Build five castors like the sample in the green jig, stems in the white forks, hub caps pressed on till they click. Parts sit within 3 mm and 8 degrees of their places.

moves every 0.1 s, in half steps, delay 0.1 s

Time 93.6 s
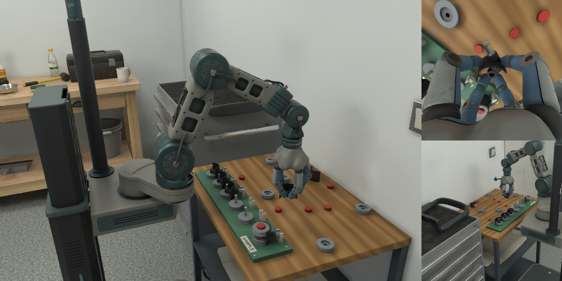C523 R556653505500600500533500406033t500464658i537500659m500517660r484500659e496550494

R424496520498580502500t500504499i495500497m500493496r505500496
R421496522497580504500t500506498i493500497m500490495r508500496
R419496523500578502500t500507498i491500498m500487494r510500495
R415498523500576502500
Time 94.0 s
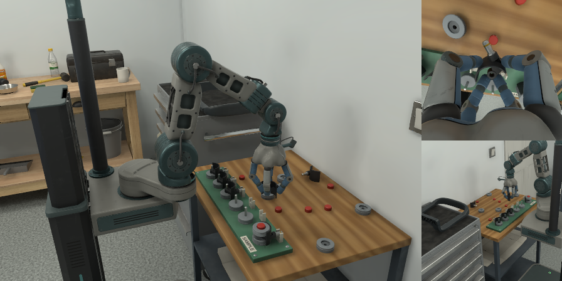C523 R538652510499600499469499405033t500464658i537500657m500517658r483500658e484546494

R414502520498572502500e442494484
R415506523498566502500t500501499i498500500m500496499r503500499e447496477
R428510519500554502500t500502499i496500500m500494498r506500499e463498476
R451516512500534502500t500504499i494500501m500491498r508500499e484500489
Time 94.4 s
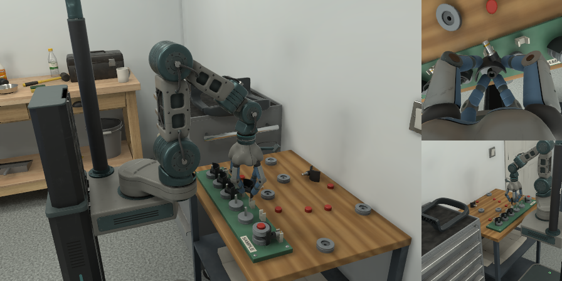C523 R522653514499600499430498428033t500464658i537500657m500517658r484500658e471544491

R475516506500518502500t500506498i492500500m500489496e496502501
R491510503t500507498i490500499m500488495r511500496
Rt500508498i488500497m500486493r512500494
hold
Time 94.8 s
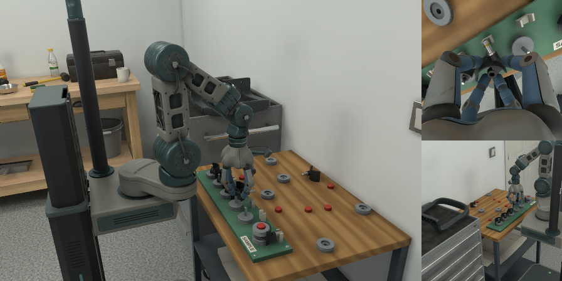C523 R515656516498600499419498442033t500464657i537500659m500517660r484500660e468544490

hold
hold
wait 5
R500494500
R500490500
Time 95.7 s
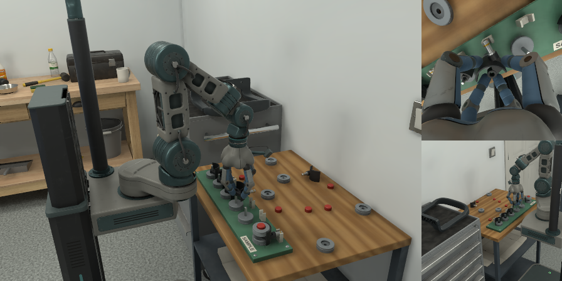C523 R515656516498600499419497441033t500464658i537500659m500516659r484500659e469544490

hold
hold
R500500500
hold
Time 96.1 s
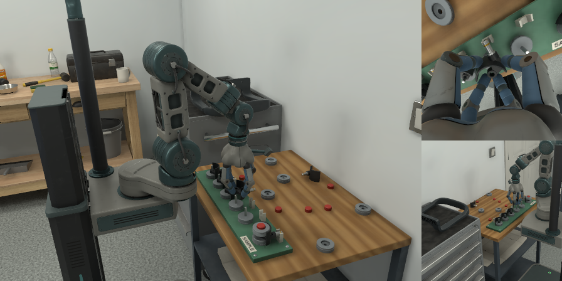C523 R515654516498600499419498441033t500464658i537500659m500516659r484500659e468544489

hold
hold
R498504500498498500500
R498506500496498499500
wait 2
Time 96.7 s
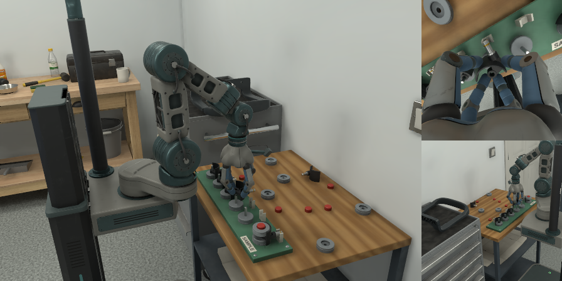C523 R515655516498600498420497441033t500464658i537500659m500516659r484500659e468544490

hold
R500494500
R500490500
hold
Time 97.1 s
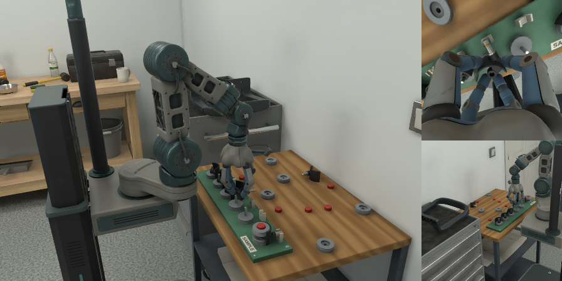C523 R515654516498600497420497441033t500464658i537500659m500516659r484500659e468544490

hold
hold
R500502498
R500504498
R500506500
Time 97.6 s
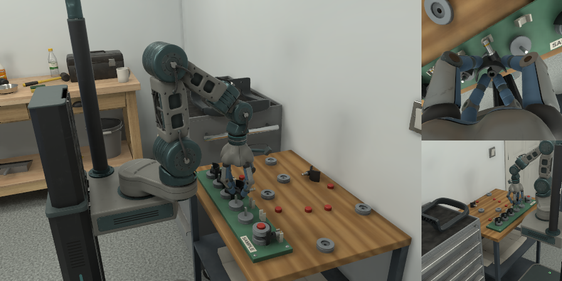C523 R515654515498600497420497441033t500464658i537500659m500516659r484500659e467544489

hold
R500500500
hold
hold
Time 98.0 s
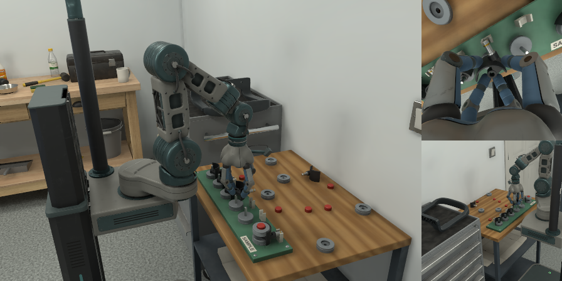C523 R515655515498600497420497441033t500464658i537500659m500516659r484500659e468544490

hold
R500504502502500502500
R500506502503498505500
R500504502
hold
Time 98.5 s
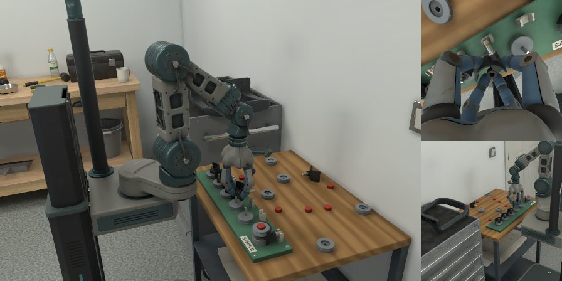C523 R515655516496600498420496440033t500464658i537500659m500516659r484500659e469544490

hold
hold
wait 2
R500502500
hold
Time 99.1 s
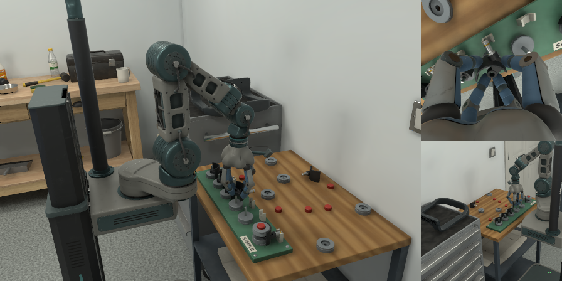C523 R515656516496600499420496440033t500464658i537500659m500516659r484500659e469544490

R500504500
R500504500e499508496
R500506500e497510495
R498506500e498510498
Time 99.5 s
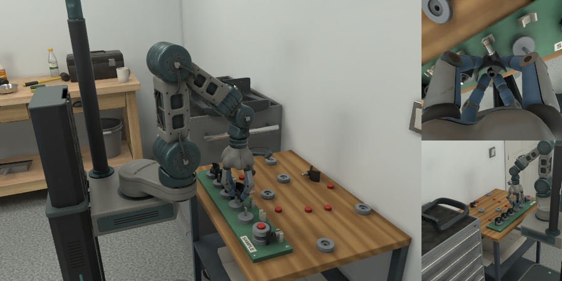C523 R515656516496600499420496440033t500464658i537500659m500516659r484500659e470544490

R500506500e500508500
R500508500e500508500
R500510500e500510500
R500510500e500510500
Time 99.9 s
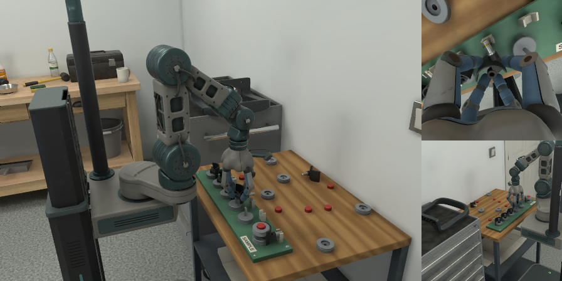C523 R515658516496600499420496440033t500464658i537500659m500516659r484500659e469546490

R500510500e500510500
R500508500e500510500
R500510500e500510500
R500510500e500512500
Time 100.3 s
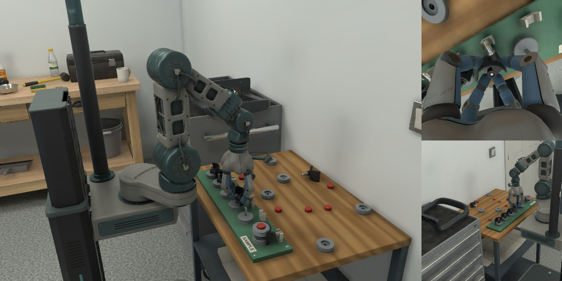C523 R515660516496600499420496440033t500464658i537500659m500516659r484500659e469548490

R500510500e500512500
R500508500e500510500
R500508500e500510500
R500510500e500510500
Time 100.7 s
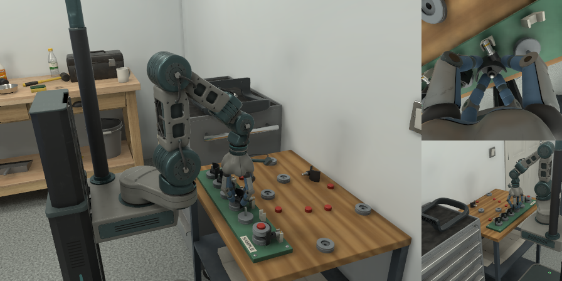C523 R515663516496600499420496440033t500464658i537500659m500516659r484500659e469551490

R500510500e500510500
R500508500e500508500
R500506500e500506500
R500504500e500506500
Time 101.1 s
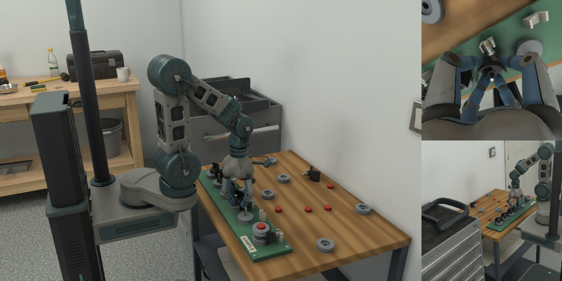C523 R515664516496600499420496440033t500464658i537500659m500516659r484500659e469552490

R500504500e500506500
R500504500e500504500
Rt500502500i499500498m500496497r503500498e500502500
R500500500t500503500i501500498r502500498
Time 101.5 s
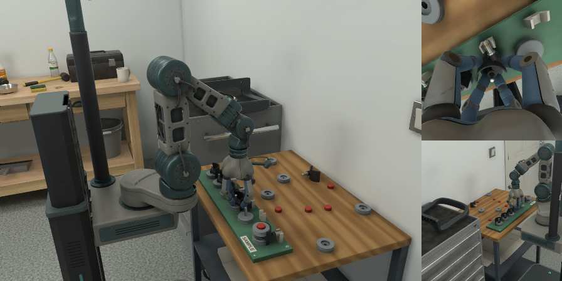C523 R515665516496600499420496440033t500464658i537500659m500516659r484500659e469554490

Rt500504499i502500498
Rt500506498i499500498m500492496r504500497
Rt500507497i495500497m500489494r506500496
Rt500508497i492500497m500487493r508500495
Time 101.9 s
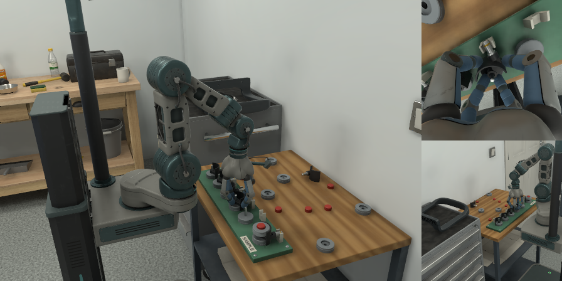C523 R515665516496600499420496440034t500464658i538500657m500517659r484500658e469554490

Rt500493499i506500499m500505499r494500500
Rt500485499i509500500m500506500r494500500
Rt500484499i511500500m500506499r494500499
Rt500489501i508500501m500508501r493500501
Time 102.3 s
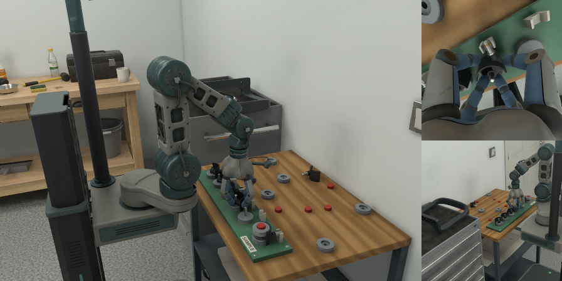C523 R515665516496600499420496440046t500455657i543500656m500520658r480500658e469554490

Rt500500501i502500501m500504500r497500500
Rt500505501i499500501
Rt500506500m500499500
Ri498500500m500499500
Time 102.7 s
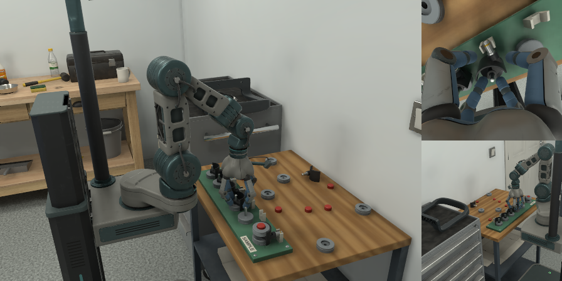C523 R515665516496600499420496440054t500452658i547500657m500525658r476500658e469554490

hold
hold
R500482500
R502462500
R511446506500496500500
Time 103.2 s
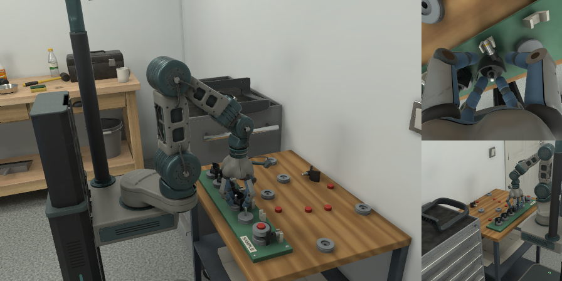C523 R515664516496600499420496440051t500454657i545500657m500524658r476500658e468554489

R526442516500490500500e499498494
R549452532500478500500e528496515
R570466546502468500500
R582482556502460500500
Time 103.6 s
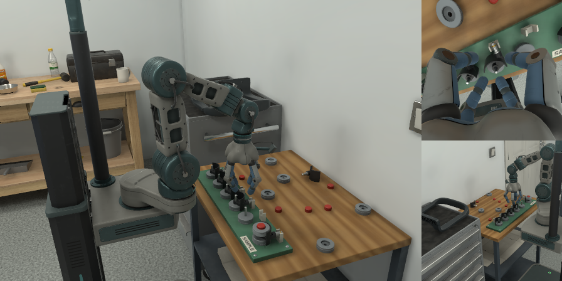C523 R519653518497600499423497436051t500454657i545500657m500524658r476500657e467553489

R586492555502454500500
R586498555502450498500
R586502555503446496500
R584504554503444496500
